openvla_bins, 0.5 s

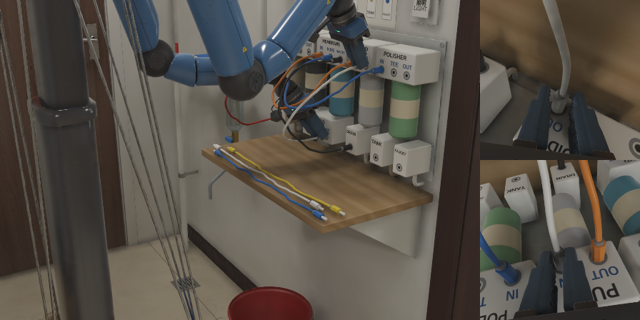R 294 -242 1466, 41 71 58, -48 -37 79, 13. L 224 -72 1670, 60 76 26, -45 5 89, 23. Base. Camera 590, -2 -94 -34

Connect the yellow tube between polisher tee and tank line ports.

126 125 124 129 129 128 75 125 124 126 128 127 127 59 128 128 128
